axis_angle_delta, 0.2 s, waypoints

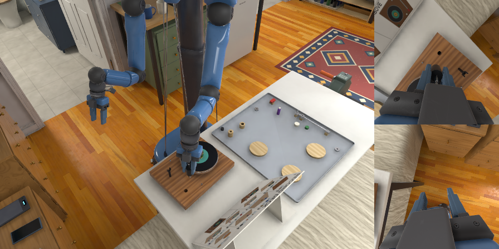R 525 -259 194, 38 -4 -92, -10 -100 0, 50. L 640 248 164, 24 0 -97, 3 -100 0, 27. Base. Camera 1207 511 1109, -62 -28 -73, -34 94 -6

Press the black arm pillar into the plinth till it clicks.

right position: 0.0 0.0 0.0; rotation: -0.44 -0.87 0.23 0.1
left position: 2.8 -0.2 -2.2; rotation: 0.11 -0.53 -0.84 0.5; gripper: 0.0
base: 0.0 0.0 0.0
